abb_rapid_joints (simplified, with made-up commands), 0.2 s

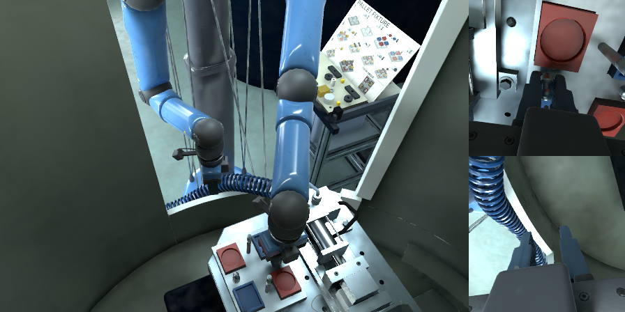R joints -11 -17 129 0 -112 -59, 314 -171 372, 0 0 -100, 94 -34 0, 32. L joints -33 52 40 0 -92 31, 608 -121 422, 0 0 -100, -3 -100 0, 16. Torso joints 806. Base. Camera 894 -363 1252, -58 26 -78, 41 91 0
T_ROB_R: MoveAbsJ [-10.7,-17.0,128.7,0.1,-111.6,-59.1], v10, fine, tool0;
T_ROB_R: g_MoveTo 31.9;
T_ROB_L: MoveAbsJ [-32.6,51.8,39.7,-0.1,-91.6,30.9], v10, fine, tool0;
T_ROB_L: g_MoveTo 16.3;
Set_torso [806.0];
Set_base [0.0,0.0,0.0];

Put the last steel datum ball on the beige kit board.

T_ROB_L: MoveAbsJ [-32.6,51.2,45.2,-0.1,-96.6,31.0], v150, fine, tool0;
T_ROB_L: g_MoveTo 7.7;
Set_base [0.2,-0.2,0.0];
